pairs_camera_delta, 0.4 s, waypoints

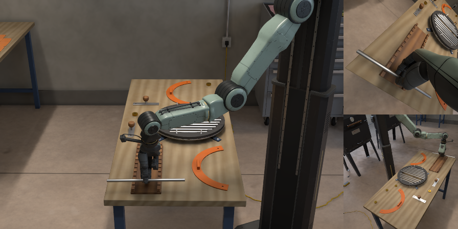R -101 250 1907, 0 100 8, 0 -8 100, 6, tips 20 44 148, 31 68 150, 9 69 150, -13 50 70. Base. Camera 1140, 0 -89 -45

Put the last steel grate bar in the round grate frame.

position x=+0 y=-85 z=+19 rotation rx=+1.9 ry=+0.0 rz=+0.2 grip=-6 thumb thumb_x=+3 thumb_y=+24 thumb_z=-9 index index_x=-2 index_y=-13 index_z=-5 middle middle_x=-1 middle_y=-11 middle_z=-6 ring ring_x=+0 ring_y=+1 ring_z=-2 | base forward=+0 left=+0 turn_left=+0.0
